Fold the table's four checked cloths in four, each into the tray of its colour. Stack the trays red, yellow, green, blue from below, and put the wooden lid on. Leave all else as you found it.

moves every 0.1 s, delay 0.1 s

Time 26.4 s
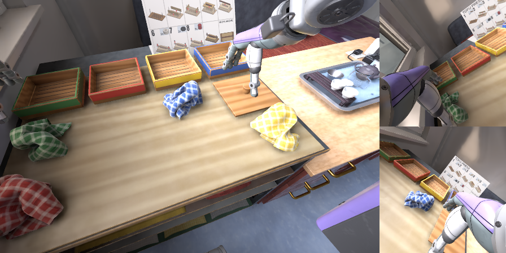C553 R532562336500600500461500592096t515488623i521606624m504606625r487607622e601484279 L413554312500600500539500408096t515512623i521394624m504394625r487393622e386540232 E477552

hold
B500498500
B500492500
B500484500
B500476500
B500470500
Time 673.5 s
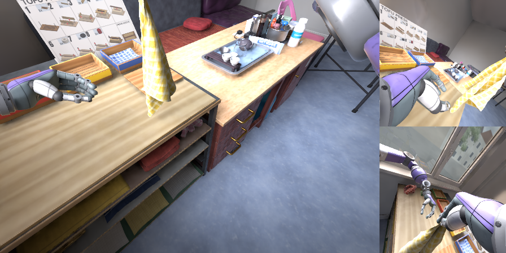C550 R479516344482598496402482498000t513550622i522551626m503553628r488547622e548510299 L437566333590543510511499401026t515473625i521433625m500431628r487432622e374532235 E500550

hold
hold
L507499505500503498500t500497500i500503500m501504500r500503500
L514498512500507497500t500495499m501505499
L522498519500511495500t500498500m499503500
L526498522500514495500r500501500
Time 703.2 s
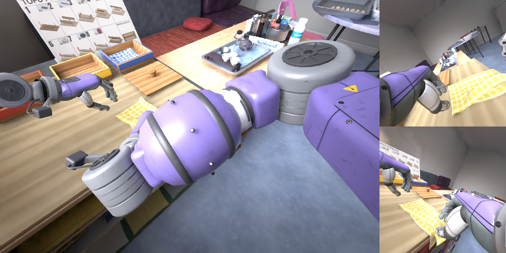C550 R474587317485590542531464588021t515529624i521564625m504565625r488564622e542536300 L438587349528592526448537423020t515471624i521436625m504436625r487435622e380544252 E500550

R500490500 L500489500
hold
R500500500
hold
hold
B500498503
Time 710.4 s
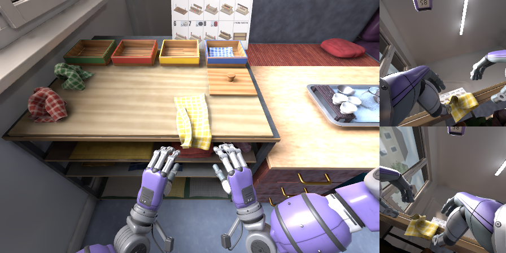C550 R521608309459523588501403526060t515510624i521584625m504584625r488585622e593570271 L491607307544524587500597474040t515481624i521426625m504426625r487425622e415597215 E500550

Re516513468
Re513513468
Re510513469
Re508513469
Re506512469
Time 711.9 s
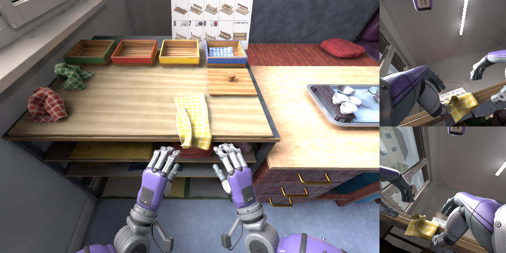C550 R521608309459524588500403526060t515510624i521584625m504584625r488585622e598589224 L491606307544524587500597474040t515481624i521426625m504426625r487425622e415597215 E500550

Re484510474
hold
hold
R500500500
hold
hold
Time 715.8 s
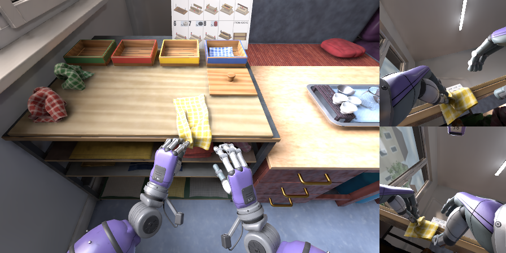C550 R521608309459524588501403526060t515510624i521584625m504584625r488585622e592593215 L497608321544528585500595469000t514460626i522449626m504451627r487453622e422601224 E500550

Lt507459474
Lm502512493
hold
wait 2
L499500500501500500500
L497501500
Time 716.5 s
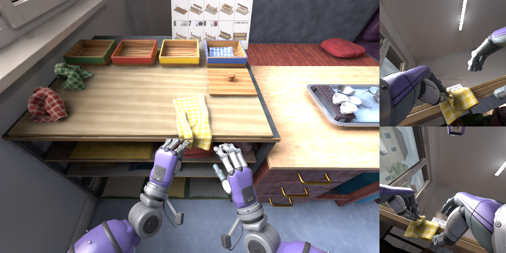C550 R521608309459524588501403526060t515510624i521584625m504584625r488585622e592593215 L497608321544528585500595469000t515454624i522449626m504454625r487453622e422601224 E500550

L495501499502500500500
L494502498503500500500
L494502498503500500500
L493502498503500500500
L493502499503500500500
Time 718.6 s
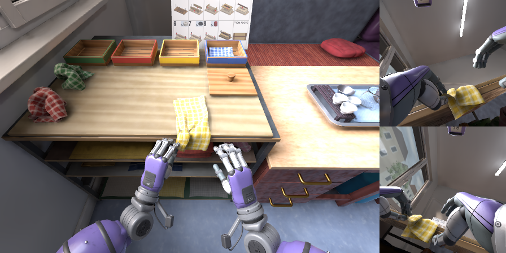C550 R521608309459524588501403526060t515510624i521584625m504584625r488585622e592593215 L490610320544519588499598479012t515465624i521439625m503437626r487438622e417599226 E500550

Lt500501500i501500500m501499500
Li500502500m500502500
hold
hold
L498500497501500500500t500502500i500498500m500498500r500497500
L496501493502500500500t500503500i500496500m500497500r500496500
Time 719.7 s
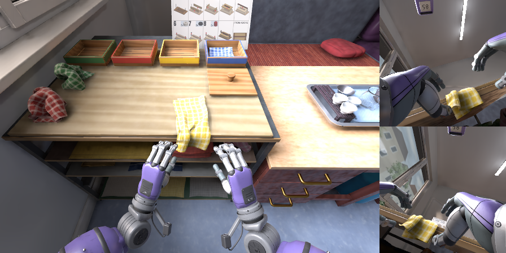C550 R521608309459524588501403526060t515510624i521584625m504584625r488585622e592593215 L488610315544515589499599484045t515483624i521423625m504422625r487422622e416598224 E500550

L509505494503500500500
L506502497
hold
hold
hold
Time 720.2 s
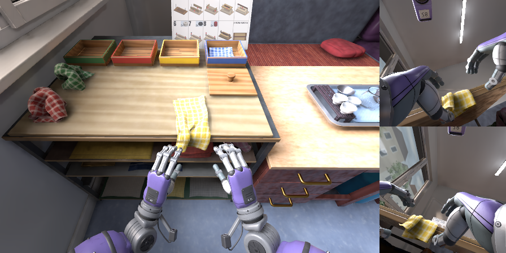C550 R521608309459524588501403526060t515510624i521584625m504584625r488585622e592593215 L492613311544511589500599488069t515496624i521411625m504411625r487411622e418599226 E500550

R499501501501500500500t500495500i500505500m500505500r500504500 L501500501t500505500i500495500m500495500r500495500
R498502503502500500500t500489500i500511500m500510500r500510500 L503499503t500510500i500489500m500489500r500489500
R496504506504500500500t500485500i500515500m500515500r500514500 L506498505t500512500i500488500m500488500r500489500
R495505508505500500500t500487500i500511501m500513501r500513499 L507498506r500492500
R495505510505500500500t500492500i500507500m501508500 L508498507
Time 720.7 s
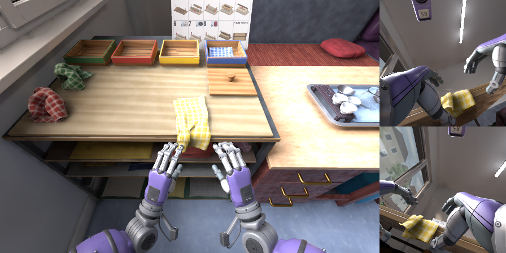C550 R520609310459521589501403523079t515500625i521594626m503594625r488594622e591594216 L493612312544511589499599488088t515505624i521401625m504402625r487401622e419600226 E500550

R495504510504500500500i500503500 L507497508
R495504510504500500500 L506498508
R495503510505500500500 L505499509
R495502511504500500500 L505500509
R495502511502500500500e495502515 L505500510
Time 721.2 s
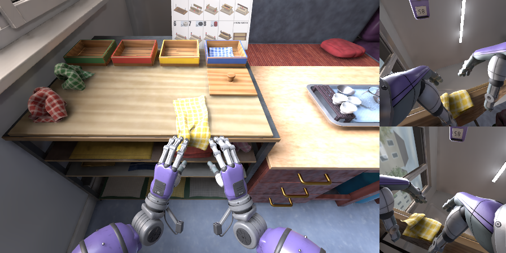C550 R518611315459514590501401516094t515492624i521601626m504601625r488602621e586598223 L496611316544511589499599488095t515509624i521398625m504398625r487398622e422601229 E500550

R495501512501500500500 L504500511
R496501513 L503501513
R496501513 L503501514
R496500514 L503501514
R497501514 L501501514
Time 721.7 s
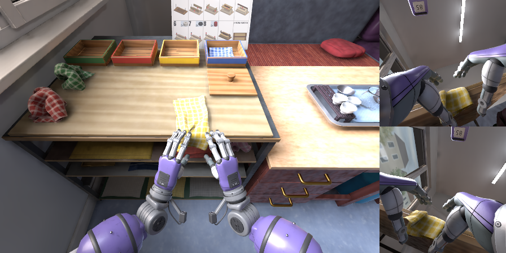C550 R515611322459511591501401512095t515492624i521602626m504602625r488602621e583599229 L499611322544511589500599488095t515509624i521398625m504398625r487398622e425602234 E500550

R497500515 L500500515
R498500516 L500500516
R498499517 L501499517
R498500514 L500499514
R498499510t500502500m500498500r500498500 L500499510t500497500i500503500m500502500r500502500
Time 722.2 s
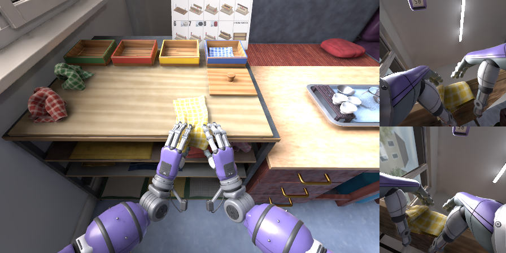C550 R514611330459511591501401512095t515492624i521602626m504602625r488602621e580599236 L499612330544511589500599488095t515509624i521398625m504398625r487398622e428601240 E500550

R499496505t500503501m500499500r500496500 L500497505t500494501i500504501r500506500
R500493502t500512502i500495501m500496500r500495500 L500493501t500498500i500502500r500501500
R501490499t500501500i500497500m500499500r500500501 L499489499m500501500r500500499
R500488498t500506501i500498500m500497500r500498500 L500488498t500499500i500501500m500503500r500501500
R500489498t500496499i500502499m500498500r500497500 L500490498t500496500i500504500m500505500r500504500
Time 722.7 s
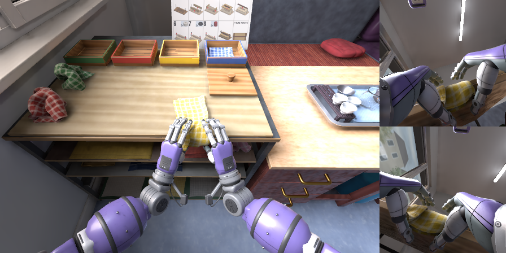C550 R514609332459511591501401512085t515499626i521598626m504599625r488598621e580599237 L499609333544511589500599488089t515505625i521401626m504400625r487401622e427601241 E500550

R500493497t500501499i500497499m500496500 L500493497t500497500i500503500m501500500r500505500
R501497495 L500497496t500490501i500505501m500502500r500505500
R501499494t500502499i500496500 L500499494t500499500i500501500m500502500r500501500
R501500492t500512501i500493501m500494500r500495500 L500500492t500492501i500504500m500504500r500503500e500502491
R501500491t500501500i500497500m500498500r500497500 L500500491t501483500i499509500m500506500r500503500
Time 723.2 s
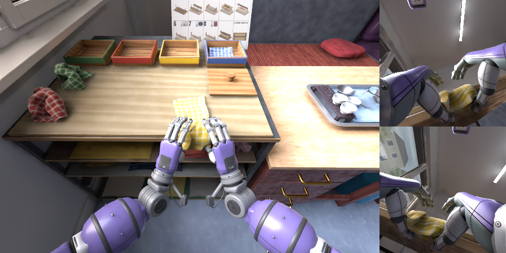C550 R514606331459511591500401512081t515499624i521595625m504595625r488595621e582598235 L499606331544511589499599488078t515499625i521406626m504404625r487406622e426601239 E500550

R501500491t500504500i500493500m500495500r500494500 L500500491t500498499i500501499m500504500r500505500
R501499491t500497499i500497499m499495500r500494500 L500499491t500505499i500502499m500505500r500505500
R501500491i500496500 L500498491i500502499m500505500r500505500
R501500492i500496500m500495500r500496500 L500500492499500500500i500505500m500505500r500504500
R501500494t500515500i500492500r500496500 L500500493t501497500i500502500m500501500r500504500
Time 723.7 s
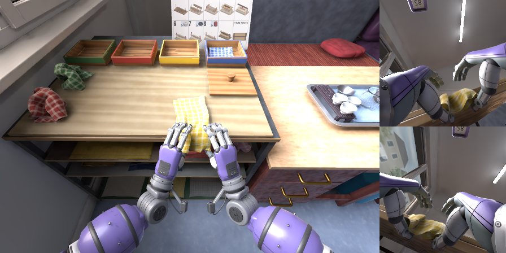C550 R514606326459511591500401512071t515501624i521587625m504588625r488587621e583598232 L499606327544511589500599488073t514500624i521411625m504411625r487412622e425601235 E500550

R501499494t500504500i500498500r500498500 L499499494t501482500i500508500m500503499r500504500
R501499493t500507500i500495500m500494500r500493500 L499499494t501498500i500503500m500502500r500502500
R501499494t500506500i500495500m500489500r500489500 L500498494t500497500i500508500m500508500r500506500
R502498495t500512500i500492500m500488500e501500493 L500498494t500497499m500512500r500510500
R502497495t500512500i500495500m500495500r500495500 L499498495t500489500i500505500m500511500r500505500
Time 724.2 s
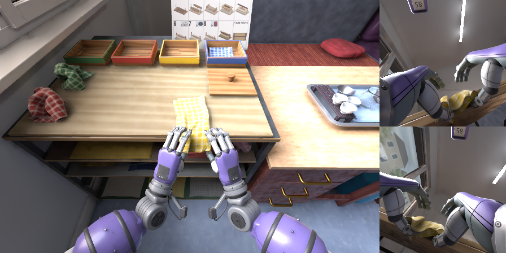C550 R515605323459511591500401512056t515510624i521580625m504580625r488579621e585598229 L499605323544511589500599488061t515494625i521419625m504416625r487417622e423601233 E500550

R501497495t500504500i500495500m500497500r500498500 L498497495t500489500i500505500m500505500r500505500
R501497496t500503500 L498497496t500490500i500505500m500503500r500503500
R501497497t500506499i500496499m500497499r500495500 L498498497t500496500
R501498498t501517497i500491499m500494499r500494500 L499498498t500496500
R501499499t500502500i500499500m500499500r500499500 Lt501487498i500507499m500504499r500506500
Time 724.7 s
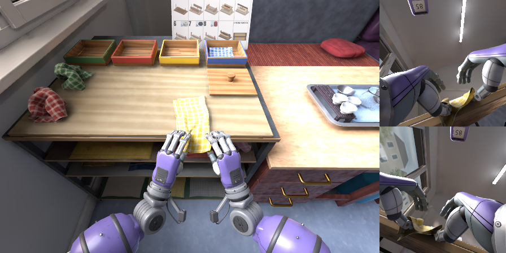C550 R516604320459511591500401512037t515521624i521572625m504573625r488572621e586597227 L498604321544511589499599488038t515480624i521427625m504427625r487427622e422601231 E500550

Rt500496501i500502501m500501501r500503500 Lt500499500i500500501m499500500r500501500
Rm500503501 L500500500i500499500m500499500r500499500
Lt499506501m500498501
hold
hold
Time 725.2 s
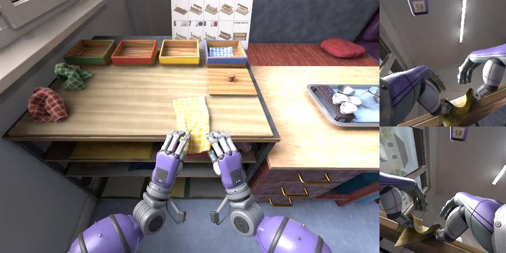C550 R516603320459511591500401512035t515522625i521572626m504572625r488572621e586597226 L498603321544511589500599488035t515478624i521428625m504428625r487427622e422601231 E500550

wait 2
R499501500
R499502500
R498503500
R497504500
R497503500
R497501500
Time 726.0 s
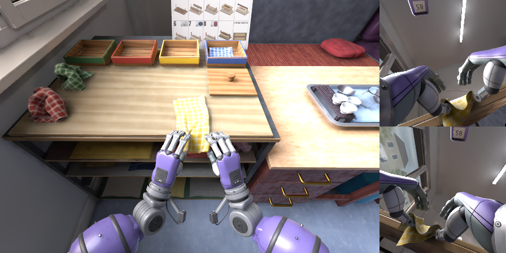C550 R515604320459511591500401512036t515522625i521572626m504572625r488573621e585598227 L498604321544511589500599488036t515479625i521428625m504427625r487427622e422601231 E500550

R496499500
R496499500
R497498500
R497498500
hold
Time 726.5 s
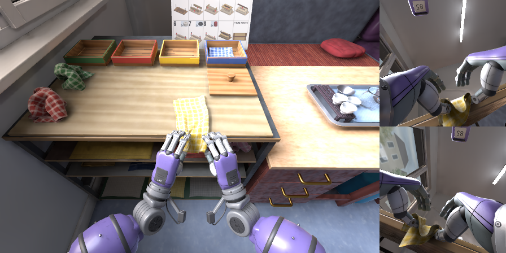C550 R513604320459511591500401512036t515522625i521572626m504572625r488573621e584598227 L498603321544511589500599488036t515479625i521428625m504427625r487427622e422601231 E500550

hold
hold
R502499500t500498500i500502500m500502500r500502500 L499499500t500502500i500498500m500498500r500498500
R503499500 L497499500
R504498500 L494498500
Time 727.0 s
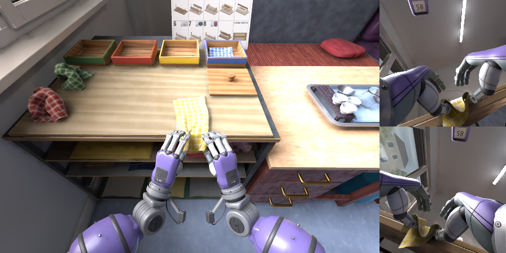C550 R513604320459511591500401512037t515521625i521573626m504573625r488573621e584598227 L498603321544511589500599488038t515480625i521427625m504427625r487426622e422601231 E500550

R505498501t500498500i500501500m500501500r500501500 L493497500t500502500i500498500m500498500r500498500
R505498501t500493500i500507500m500507500r500507500 L492498500t500507500i500493500m500493500r500493500
R505499501t500492500i500508500m500508500r500508500 L492499501501500499500t500507500i500493500m500493500r500493500
R505500501 L492500501t500506500i500494500
R505500502 L492500501
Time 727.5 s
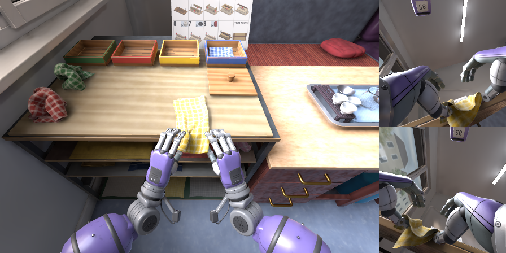C550 R516603320459511591501401512052t515514625i521580626m504580626r488581621e586597227 L494602321544510589500599488052t515486625i521420625m504419626r487419622e419599230 E500550

R505500502500500499500 L492500500
R505500502t500498500i500501500m500501500r500501500 L492500500t500502500i500499500m500498500r500498500
R504502501t500493500i500507500m500507500r500507500 L493502499t500507500i500493500m500493500r500493500
R503504500t500488500i500512500m500512500r500512500 L495504499t500512500i500488500m500488500r500487500
R502506500r500511500 L496506497t500511500i500489500
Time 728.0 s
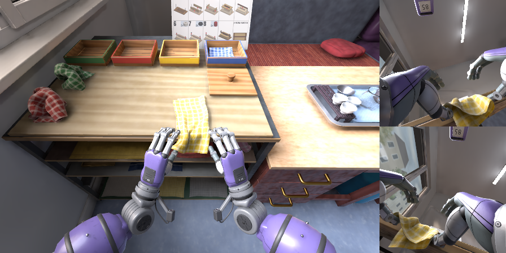C550 R518604321459511591500401512062t515508625i521585626m504585626r488586622e588596227 L490603321544510589500599488062t515492625i521415625m504414626r487414622e416598230 E500550

R501507500t500498500i500501500m500501500r500501500 L497507496t500501500i500499500m500499500r500499500
R500507499t500497500i500502500m500503500r500503500 L499508495t500503500i500498500m500498500r500498500
R500507497t500492500i500508500m500508500r500507500 L501508495t500507500i500493500m500493500r500493500
R499506495t500486499i500511500m500515500r500514500 L504507495t500514498i500486499m500486499r500489500
R498506493i500509499r500511500 L507506495t500512498m500487500r500488499
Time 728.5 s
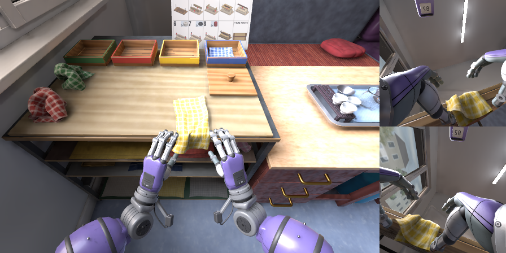C550 R519607320459511591500401512087t514496625i521598626m504597626r488597622e587596228 L490607319544510589500599488084t515503625i521403625m504404626r487403622e416598230 E500550

R497505492i500506498r500507500 L508506496i500494499
R497505492 L509506497m500497500
R496504494i500503499 L509505498r500499500
R496504497 L509505499
R496504500 L508505500
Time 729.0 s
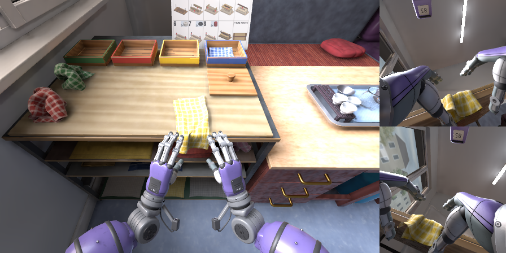C550 R517609317459511591500401512096t515488623i521603625m504606626r488607622e586597226 L493609317544510589500599488096t515513623i521394624m504394625r487393621e419600229 E500550

R496504500 L508505501
R495503500 L508505502
R494503501 L509505502
R495502501 L508504502
R496502501 L505503502
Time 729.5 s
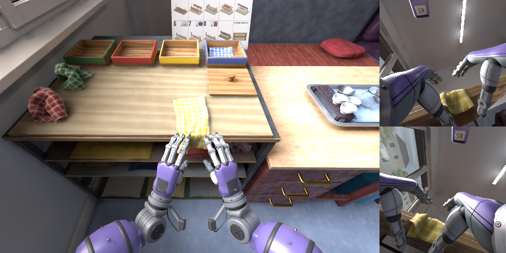C550 R514611317459511591500401512096t515488623i521606624m504606626r488607622e584598227 L498612317544510589500599488096t515513623i521394624m504393625r487393621e423601231 E500550

L503501501
hold
hold
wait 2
R500501498502500500500t500508501i500496501m500496499r500495500 L500501499501500500500t500495501i500504501m500505500r500505500
R500502497504501500500i500495501 L500502497504499500500i500505501
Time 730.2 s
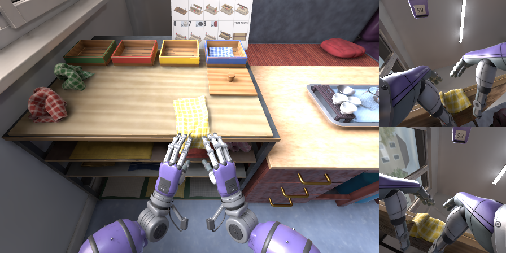C550 R514612317459511591500401512096t515488623i521606624m504606626r488607622e583599227 L499613318544510589500599488096t515513623i521394624m504394625r487393621e425602231 E500550

R499504497506501500500i500495501m500496500e495502508 L501503496506499500500t500495501i500505501m500505500r500505500
R499504497508501500500i500495500m500495500r500496500e494502511 L501503496508499500500t500495501i500505500m500505500r500505500e505501510
R500505497509501500500t500506501i500496501m500497501r500496500e493502512 L501503497509499500500t500494501i500502500m500501500e505500513
R500505497509501500500t500500501i500499500m500498500r500499500e491503512 L501504498509499500500t501486502i500507501m500503500
R499504498509501501500t500499500i500499500m500498500r500498500e490503512 L501504498509499500500t500498500i500501500m500501500e509501512
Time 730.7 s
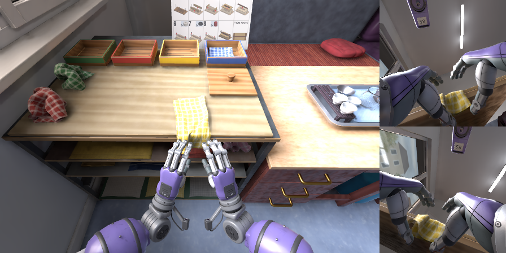C550 R513613315461499592500400499085t515499625i521598626m504599625r488599622e580600231 L500614316542499591501600501087t515504625i521402625m504400625r487402621e427602235 E500550

R499504498509501500500e489503513 L500503498509498500500t500492501i500506501m500504500e508500513
R499504499509501500500e489502513 L500503499509498500500t500506499i500498499m500501500
R499503500509502500500i500501500e488502514 L501503500509499500500
R499503500509502500500i500501500 L501503500509499500500e511499514
R500503500509501500500 L500502500508499500500
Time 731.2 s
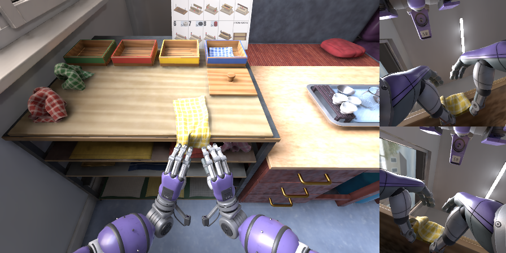C550 R513614315463484592500401483086t515496624i521597626m504597625r488598622e575601237 L500615315540484590501598517083t515502625i521404625m504403625r487402621e433603241 E500550

R500502501508500500500e489500514 L500501501507499500500
R499501502506501500500 L501501502506499500500e509498512
R499500507504501500500e492498514 L500500506
R499501511e492498515 L499500511502500500500
R500500517501500500500 L499500516
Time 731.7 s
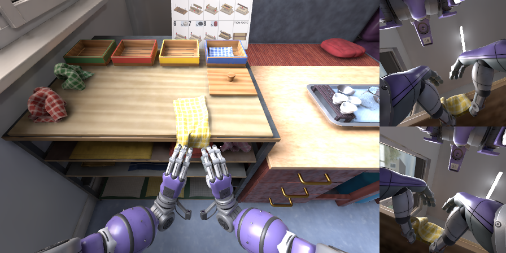C550 R513615316464474590500404472087t515496624i521598626m504597625r488598622e569601243 L500615316539475589500596527085t515503625i521403625m504403625r487402621e438602247 E500550

R499500518501500500500 L499501518501500501500
R498500519 L499500519501500500500
R499500516501500500500t500503500i500498500m500497500r500498500 L498500517501500500500t500498500i500504500m500503500r500503500
R499500512t500505500i500496500m500495500r500496500 L499499512501500500500t500496500i500507500m500505500r500505500
R499499507t500505500i500496500m500495500r500496500 L499499507t500496500m500505500r500505500
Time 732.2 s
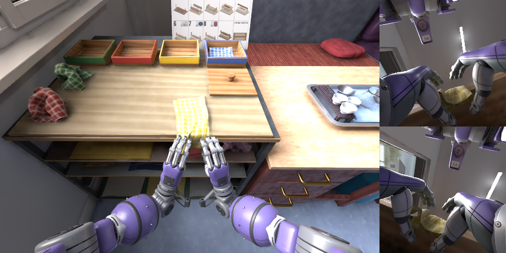C550 R513615325464472589500405470084t515498624i521596626m504596625r488597622e563600251 L499615326539472588500595530083t515502625i521405625m504404625r487403621e444601254 E500550

R500497504t500505500i500496500m500495500r500496500 L500497504t500496500i500504500m500505500r500506500
R501494501t500504500i500496500m500496500r500496500 L500495502t500496500m500504500r500504500
R500492501t500501500i500501500m500499500r500496500 L500492501t500498500i500503500m500501500
R500490500t500508500i500497500m500498500 L500490500t500490501i500506501m500503500
R500490500501500500500t500501500i500499500m500499500 L500491500t500499500i500502500m500501500r500501500
